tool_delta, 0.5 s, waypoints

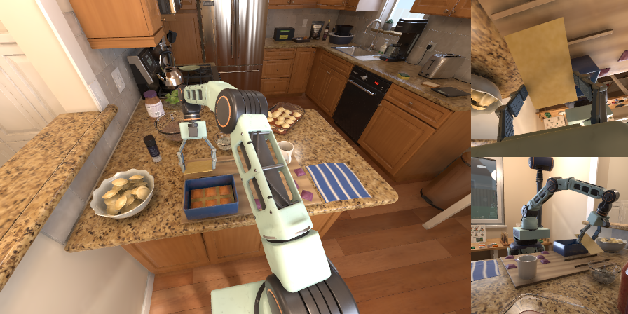R -148 522 497, 8 87 -49, 98 1 17, 107. Base. Camera 1553, 0 68 73, 100 0 0

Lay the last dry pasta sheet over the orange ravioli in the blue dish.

R473499459502500503499 B500500500
